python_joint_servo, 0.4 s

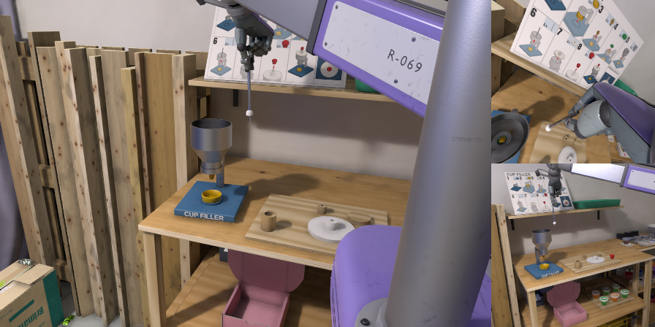R joints -42 106 217 -34 -89 62, 658 414 1200, 0 0 -100, 90 -43 0, 0, tips 15 42 122, 16 60 122, 7 33 74, -8 29 66, -17 31 59. Torso joints 711. Camera -269 268 1300, 92 15 -36, 17 -99 3
arm.servo_j([-0.728, 1.848, 0.217, -0.588, -1.562, 1.086])
arm.gripper.move(0.000)
arm.move_thumb(0.015, 0.042, 0.122)
arm.move_index(0.016, 0.060, 0.122)
arm.move_middle(0.007, 0.033, 0.074)
arm.move_ring(-0.008, 0.029, 0.066)
arm.move_little(-0.017, 0.031, 0.059)
torso.move(0.711)

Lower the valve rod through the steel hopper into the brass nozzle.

arm.servo_j([-0.831, 1.851, 0.271, -0.612, -1.618, 1.167])
arm.move_thumb(0.016, 0.050, 0.119)
arm.move_index(0.017, 0.053, 0.121)
arm.move_middle(0.007, 0.032, 0.073)
arm.move_ring(-0.008, 0.029, 0.064)
arm.move_little(-0.016, 0.031, 0.060)
